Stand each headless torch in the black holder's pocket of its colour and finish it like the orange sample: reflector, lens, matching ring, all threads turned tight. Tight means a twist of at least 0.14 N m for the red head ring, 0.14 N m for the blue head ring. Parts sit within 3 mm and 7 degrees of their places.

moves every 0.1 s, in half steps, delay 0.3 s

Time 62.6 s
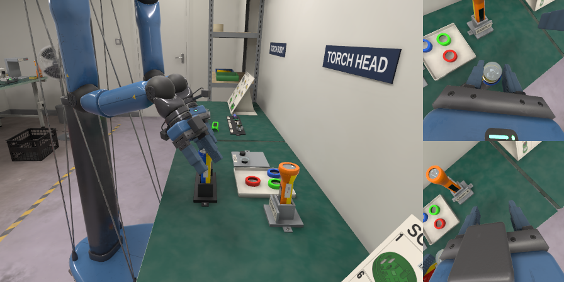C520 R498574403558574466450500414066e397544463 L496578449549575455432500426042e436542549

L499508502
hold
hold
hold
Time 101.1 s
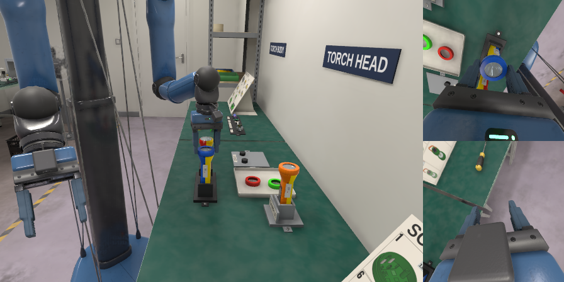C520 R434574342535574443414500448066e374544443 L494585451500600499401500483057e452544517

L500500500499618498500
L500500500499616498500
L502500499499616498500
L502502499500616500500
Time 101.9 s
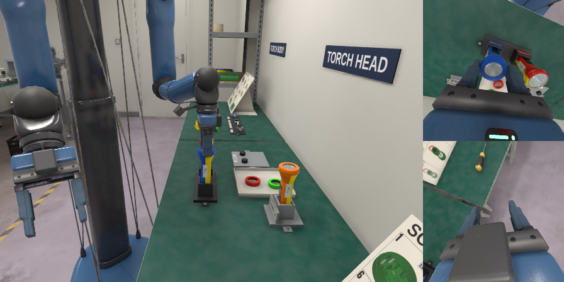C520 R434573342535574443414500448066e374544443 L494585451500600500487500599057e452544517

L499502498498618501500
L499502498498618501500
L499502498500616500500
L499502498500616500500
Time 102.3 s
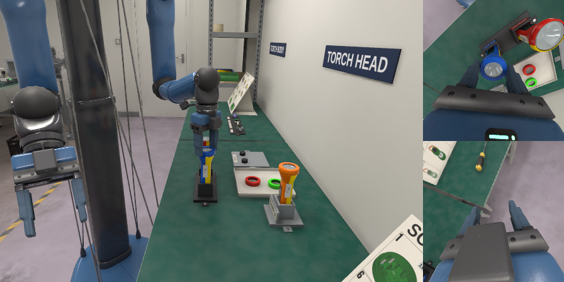C520 R434573342535574443414500448066e374544443 L494585451500600500577500564057e452544517

L500502500498616501500
L500502500498616501500
L500502500500616500500
L500502500500618500500
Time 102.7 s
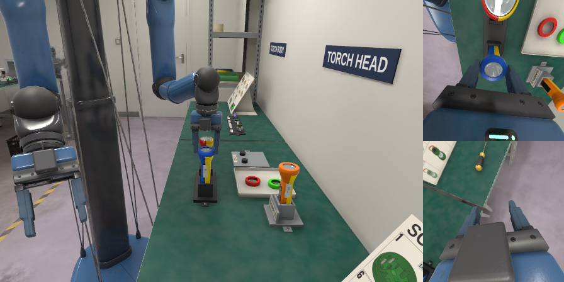C520 R434573342535574443414500448066e374544443 L494585451500600500598500479057e452544517

L500502500500618500500
L500502500499616498500
L500502500499616498500
L499502498500614500500
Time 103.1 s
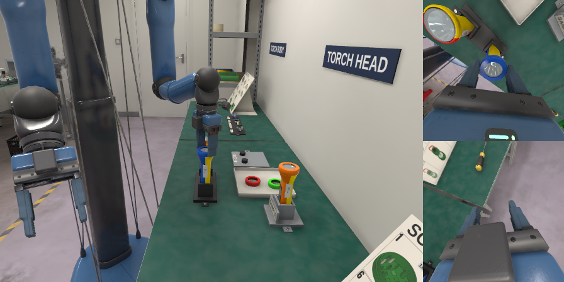C520 R434573342535574443414500448066e374544443 L494585451500600500545500411057e452544517

L499502498500594500500
L499502498500568500500
L500500500500536500500
L500500500500514500500
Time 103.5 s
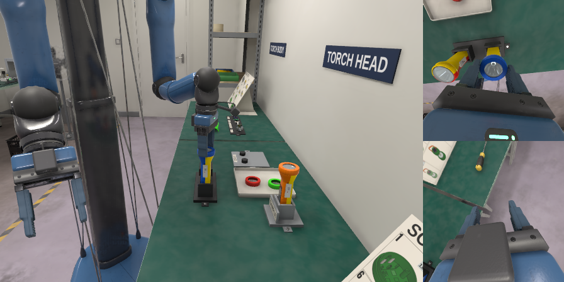C520 R434573342535574443414500448066e374544443 L494585451500600500470500405058e452544517

hold
hold
L498500501500502500511
hold
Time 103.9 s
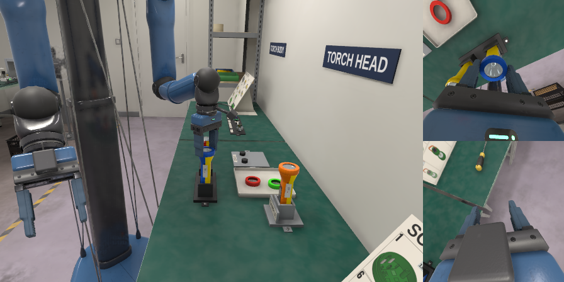C520 R434574342535574443414500448066e374544443 L494585451500600500434500425058e452544517

hold
hold
hold
hold
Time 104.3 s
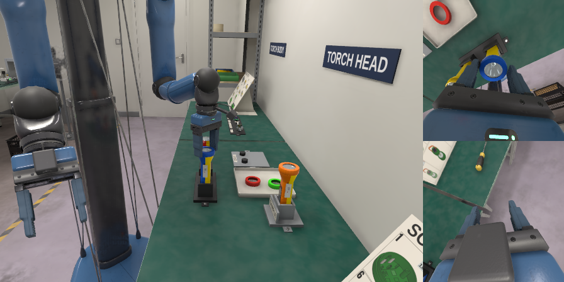C520 R434574342535574443414500448066e374544443 L494585451500600500434500425069e452544517

L500478500498500501500
L502458499498498499500
L506456500495488497500
L511464503491476497500
L519482507493460498500
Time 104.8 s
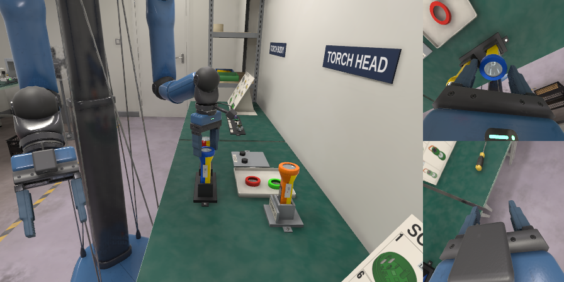C520 R434574342535574443414500448066e374544443 L494584451500600500433500425068e452544517

L524500512500446500500
L527510515503434503500
L532512518502422506500
L537512518502412506500
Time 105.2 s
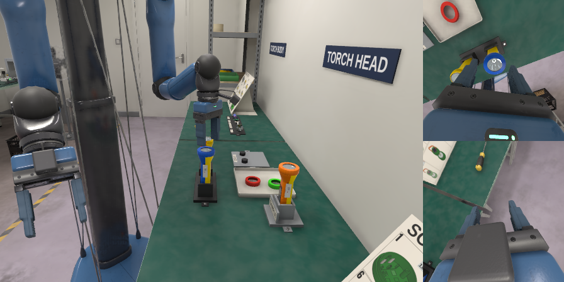C520 R434574342535574443414500448066e374544443 L496576452503600495449497414068e452544517

L539514520504406505500
L540514522503404503500
L542514521502402501497
L540514522502402499500
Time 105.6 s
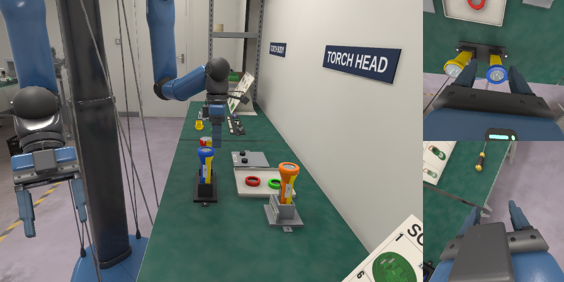C520 R434574342535574443414500448066e374544443 L504579456501600498505498400068e454544515

L539516520500402500500
L536522516500402500500
L532528516500402500500
L529532514500402500500
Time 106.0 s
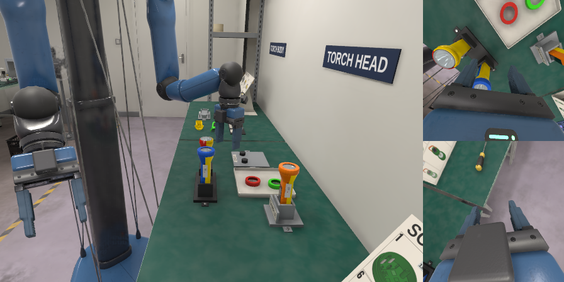C520 R434574342535574443414500448066e374544443 L512582460500600500565500424068e457544513

L529534514502402499500
L529534514502402499500
L529534514500404500500
L529534514499404498500
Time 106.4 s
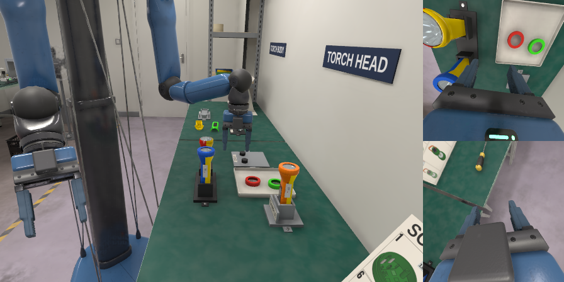C520 R434574342535574443414500448066e374544443 L520587463499600499600500490065e459544513

L529534514499402498500
L529534514500402500500
L527534515500402500500
L527532513500406500500
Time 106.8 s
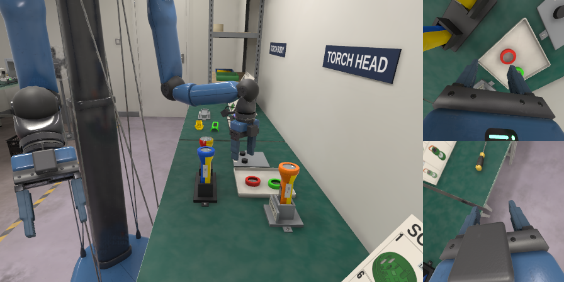C520 R434574342535574443414500448066e374544443 L527596467500600500573500568065e461544512

L525530514500414500500
L522526510500426500500
L519520509500436500500
L515518508500448500500
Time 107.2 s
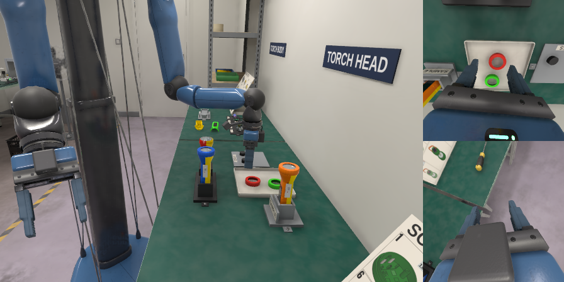C520 R434574342535574443414500448066e374544443 L534604470500600500507500600065e465543511

L510518505499462498500
L505528503499478498500
L502536501500492500500
L500524500
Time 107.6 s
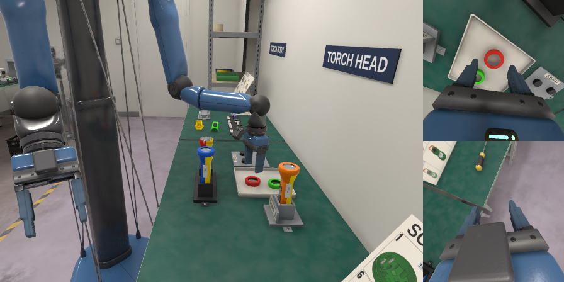C520 R434574342535574443414500448066e374544443 L538609472499600500458500591065e468542510

L500508500
hold
hold
L499518502
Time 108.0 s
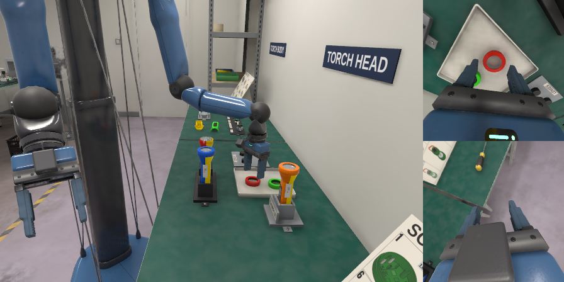C520 R434574342535574443414500448066e374544443 L539615473500600500449500586065e469542509

L497536503
L499538502
L500530500
L500516500
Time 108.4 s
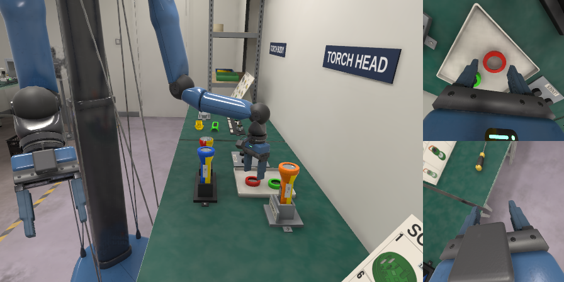C520 R434573342535574443414500448066e374544443 L539617473500600500449500586065e469542509

hold
hold
L500500500502500499497
L500500500
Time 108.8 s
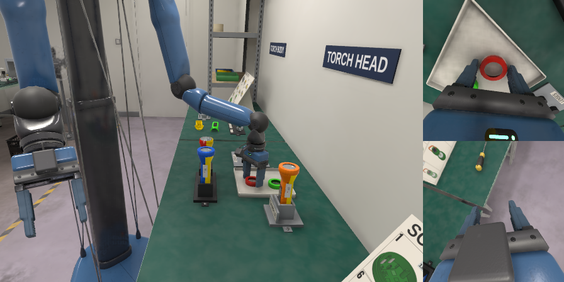C520 R434574342535574443414500448066e374544443 L538624473500600500449500586065e471542508

hold
hold
L500500500500500500497
hold
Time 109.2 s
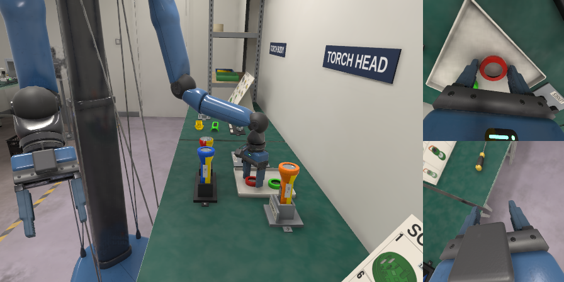C520 R434573342535574443414500448066e374544443 L538624473500600500449500586065e471542508

L500498500500500500497
hold
L500500500500500500497
hold
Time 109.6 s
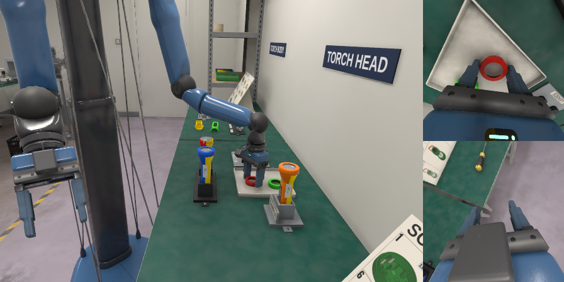C520 R434574342535574443414500448066e374544443 L538624473500600500449500586060e471542508

L500500500500500500497
L500498500499500498497
hold
L499500502500500500497
hold
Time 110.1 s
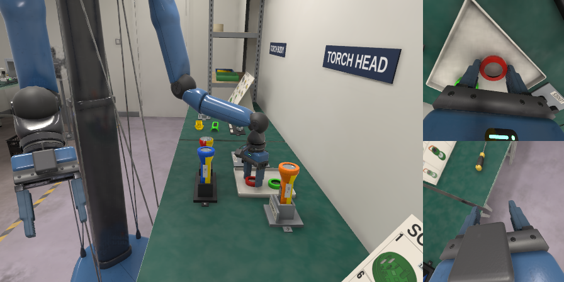C520 R434574342535574443414500448066e374544443 L538624473500600500449499586058e471542508

L500500500
hold
L500488500
L500468500
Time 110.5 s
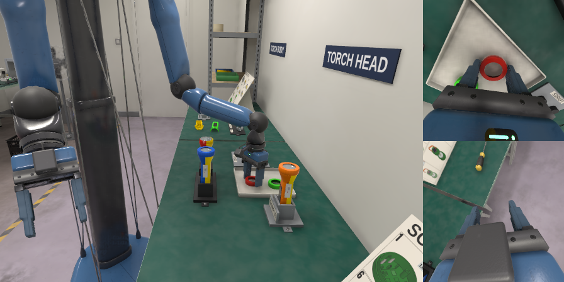C520 R434574342535574443414500448066e374544443 L538624473500600500449500586058e470542508

L494448502500494500500
L486432502500486500500
L474428504500474500500
L464432504501462502500
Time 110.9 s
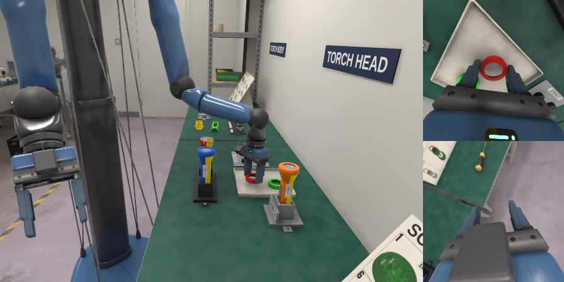C520 R434574342535574443414500448066e374544443 L539621473500600500449500586058e470542509

L454432505501450502500
L446426508500442500500
L440422509500438500500
L440420507499436502500
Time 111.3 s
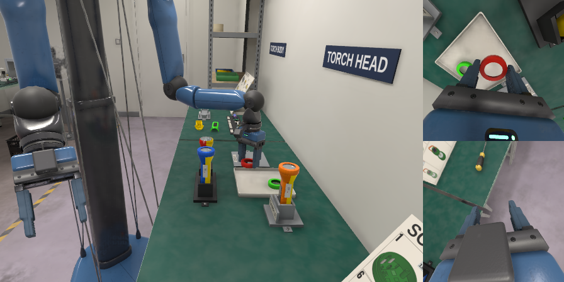C520 R434574342535574443414500449066e374544443 L532604474500600500430500572058e463543512

L440420507498434499500
L440422507494434495500
L435440507493436496500
L428468509493436498500
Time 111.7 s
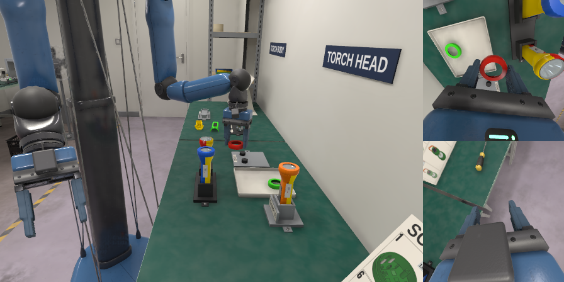C520 R434574342535574443414500449066e374544443 L521588475500600500407501538058e454544517

L428494511499442502500
L434512509502452508500
L448518507505464509500
L464514506504476507500
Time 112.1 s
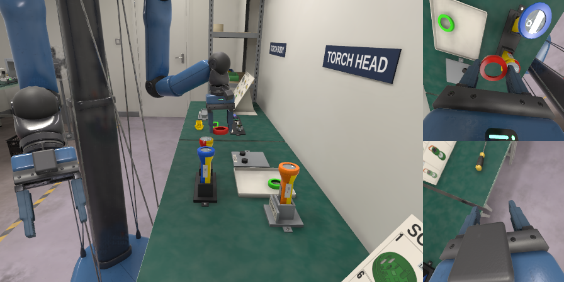C520 R434574342535574443414500448066e374544443 L504575478505600496402504483058e443544524

L480508504501486504500
L492502500
hold
hold
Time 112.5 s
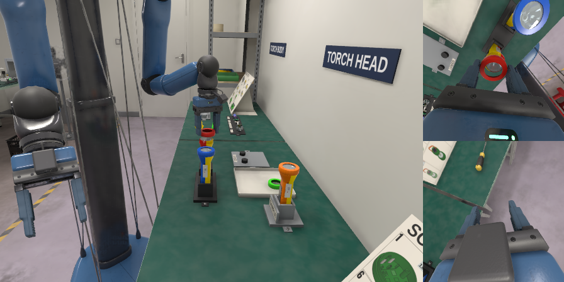C520 R434574342535574443414500448066e374544443 L494579479500600500409500460058e438543531

hold
L500508500
L502516499
L502518499
L499514498500502500500
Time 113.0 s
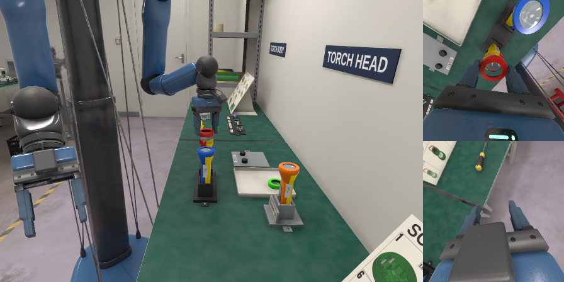C520 R434573342535574443414500448066e374544443 L494579479500600500409500458058e437542531

L498514501
L500512500500500500500
L500506500
hold
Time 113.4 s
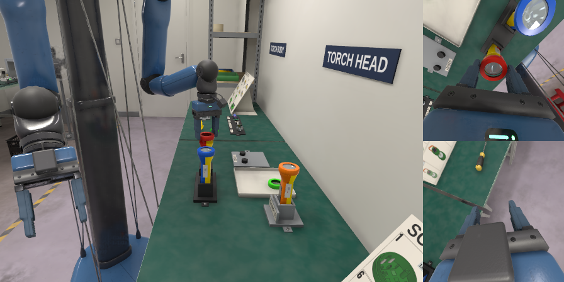C520 R434574342535574443414500448066e374544443 L494582479500600500409500459058e437542532

hold
L500502500500550500500
L500502500500600500500
L500502500500616500500
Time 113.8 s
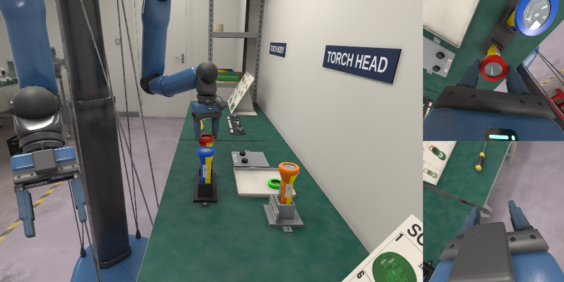C520 R434574342535574443414500448066e374544443 L494584479500600500409500459058e436542532

L501502502500618500500
L501502502500618500500
L500504500500618500500
L500504500500618500500
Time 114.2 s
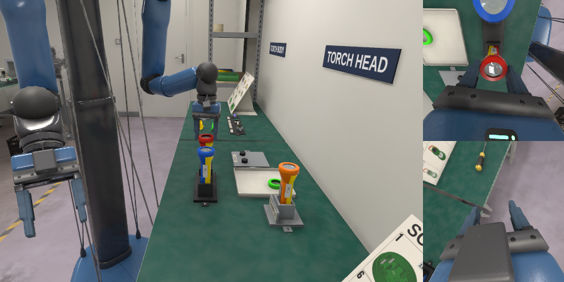C520 R434574342535574443414500448066e374544443 L494584479500600500404500528058e436542532

L501502502500618500500
L501502502500618500500
L501502502500618500500
L500502500500616500500
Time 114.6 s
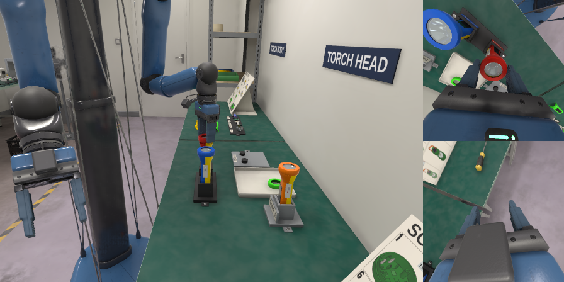C520 R434574342535574443414500448066e374544443 L494584479500600500462500593058e436542532

L500504500500616500500
L500502500500618500500
L500502500500618500500
L500502500500618500500
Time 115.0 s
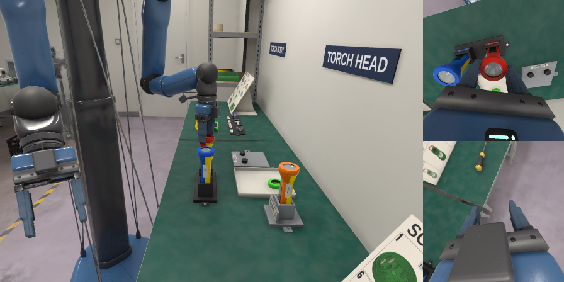C520 R434574342535574443414500448066e374544443 L494584479500600500549500587058e436542532

L500502500500618500500
L500504500500618500500
L500504500500616500500
L500504500500616500500
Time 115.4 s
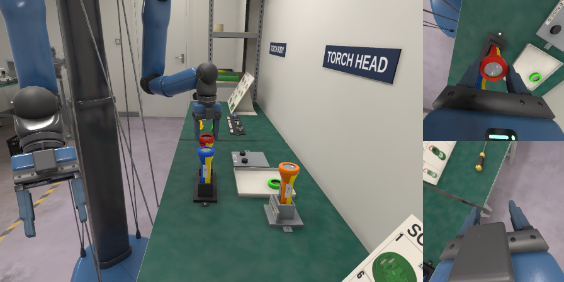C520 R434573342535574443414500448066e374544443 L494584479500600500596500527058e436542532

L500504500501618502500
L500504500501618502500
L498504501500618500500
L498502501500618500500
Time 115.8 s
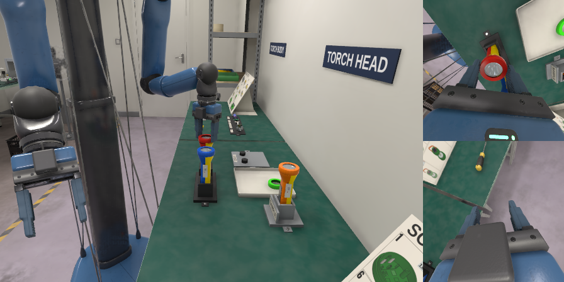C520 R434573342535574443414500448066e374544443 L494584479500600500574500433058e436542532

L498504501500608500509
L500502500500566500500
L500502500501524502500
L500502500
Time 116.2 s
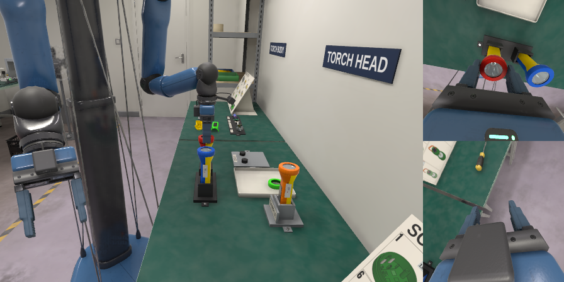C520 R434574342535574443414500448066e374544443 L494584479500600500504500400058e436542532

L500500500500492500500
L500500500499450498500
L500498500499406498500
L498498501500386500500
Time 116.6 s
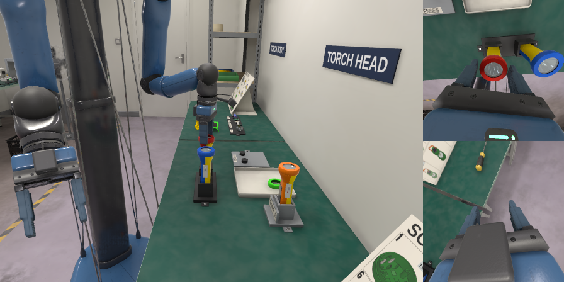C520 R434574342535574443414500448066e374544443 L494585479499600500475500403067e437542532

L500500500500382500500
L500500500500384500500
L500498500500384500500
L500498500500384500500
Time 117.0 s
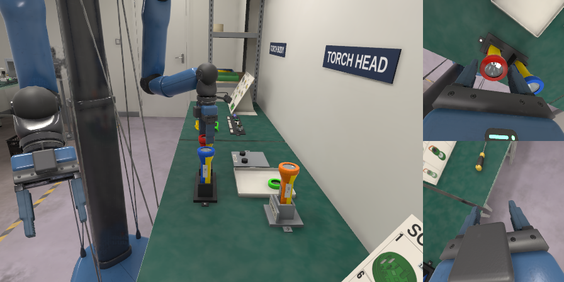C520 R434573342535574443414500448066e374544443 L494585479500600500534500406067e436542532

L500500500500384500500
L500500500500384500500
L500500500500384500500
L500500500500384500500
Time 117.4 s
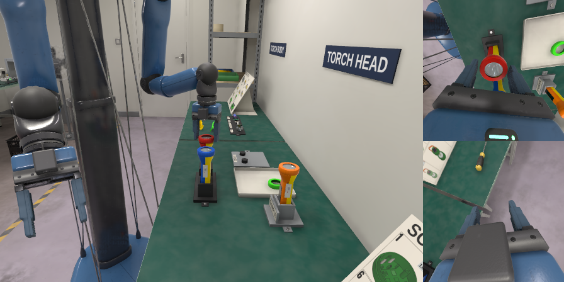C520 R434574342535574443414500448066e374544443 L494584479500600500598500479067e436542532

L500500500500384500500
L500498500500382500500
L498498501500382500500
L498500501500384500500
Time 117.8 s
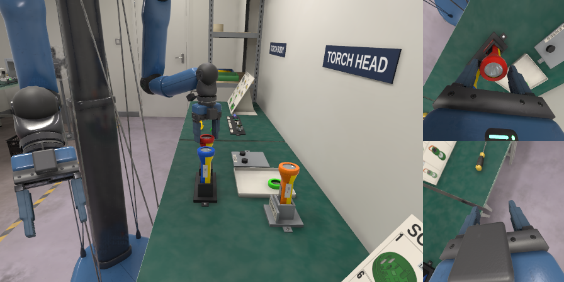C520 R434574342535574443414500448066e374544443 L494585479500600500578500563067e436542532

L500500500500384500500
L500500500500384500500
L500500500500384500500
L500500500500384500500
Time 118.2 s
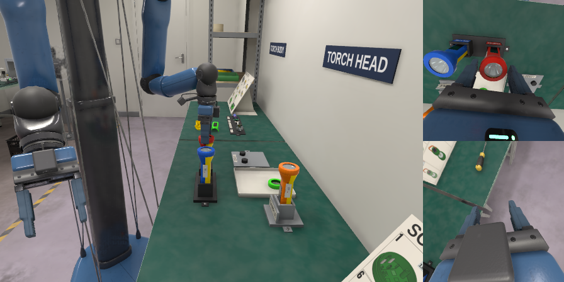C520 R434574342535574443414500448066e374544443 L494584479500600500499500600067e436542532

L500498500500384500500
L500498500500384500500
L500500500500384500500
L501500502500384500500
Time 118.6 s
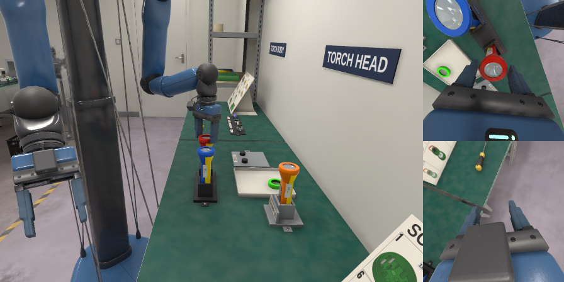C520 R434574342535574443414500448066e374544443 L494584479500600500421500562067e436542532

L501500502500392500497
L498500501500432500500
hold
L500498500502498499497
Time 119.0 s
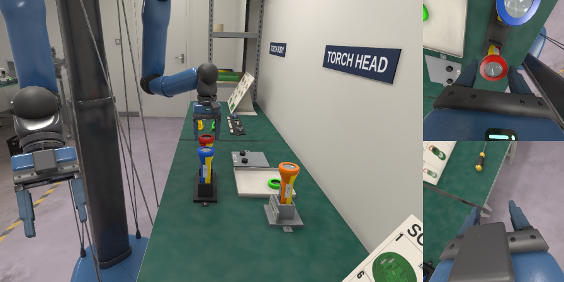C520 R434574342535574443414500448066e374544443 L494584479499600500403499478067e436542532

hold
L500500500500500500497
hold
L500500500500500500497
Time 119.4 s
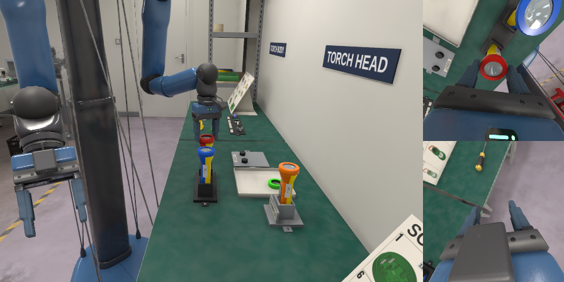C520 R434573342535574443414500448066e374544443 L494584479500600501409500459061e436542532

hold
L500500500500500500497
L500500500500500500497
L500500500500500500497
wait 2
L500500500500550500495
L500500500500600500500
L500500500498614501500
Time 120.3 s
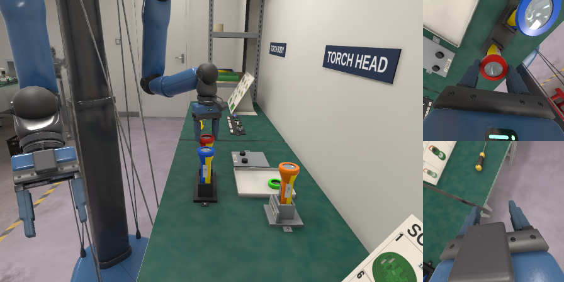C520 R434574342535574443414500448066e374544443 L494584479500600501409500459057e437542532

L500500500498616501500
L500500500500618500500
L498502501500616500500
L498502501500616500500
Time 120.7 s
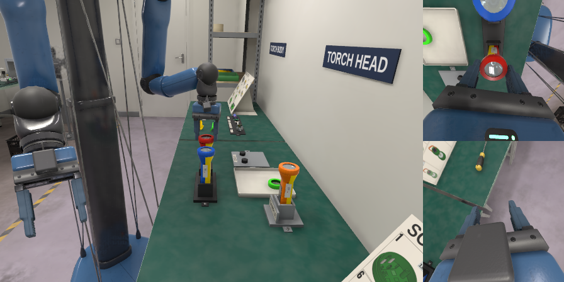C520 R434574342535574443414500448066e374544443 L494584479500600500404500528057e436542532

L498502501501616502500
L500502500501618502500
L500502500501616502500
L498502501500616500500
